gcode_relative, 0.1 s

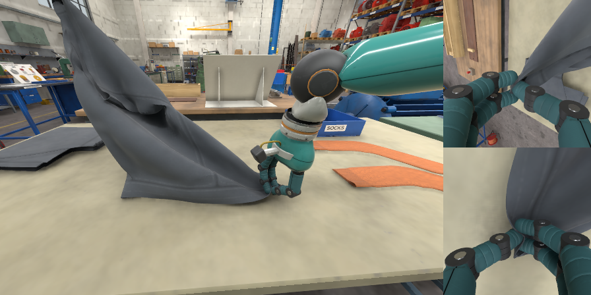R 466 -144 22, 14 6 -99, 92 37 16, 0, tips 0 -2 141, 12 6 144, -12 6 144. L 655 306 405, 64 1 -76, -76 0 -64, 0, tips 0 3 142, 12 -8 145, -12 -5 144. Base. Head -4 27. Camera 200 -6 269, 89 -6 -45, -7 -100 0

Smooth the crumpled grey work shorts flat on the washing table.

T2 G91 G1 X9.0 Y-1.5 Z-7.2 A0.0 B-1.0 C0.0 S0.0
